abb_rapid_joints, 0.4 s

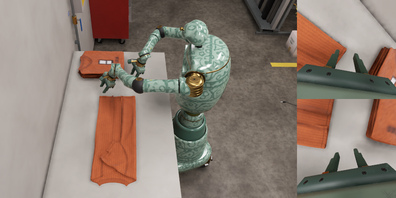R joints 76 31 -87 111 -158 98 14, 471 -83 122, 33 7 -94, 58 -80 14, 45. L joints 89 8 -105 58 84 -73 -60, 659 77 109, 45 9 -89, 56 -80 21, 45. Torso joints 349. Base. Camera 187 1401 1563, 7 -66 -75, -99 -16 5
T_ROB_R: MoveAbsJ [75.9,30.9,-87.2,111.4,-157.7,98.3,14.5], vmax, fine, tool0;
T_ROB_R: g_MoveTo 44.8;
T_ROB_L: MoveAbsJ [88.7,7.7,-104.8,58.2,84.4,-72.7,-60.1], vmax, fine, tool0;
T_ROB_L: g_MoveTo 44.6;
Set_torso [349.4];
Set_base [0.0,0.0,0.0];

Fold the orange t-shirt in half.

T_ROB_R: MoveAbsJ [77.6,23.1,-94.3,108.6,-162.5,94.5,35.5], vmax, fine, tool0;
T_ROB_L: MoveAbsJ [86.7,4.8,-106.1,53.3,81.6,-69.3,-71.7], vmax, fine, tool0;
Set_base [0.0,-0.2,0.0];
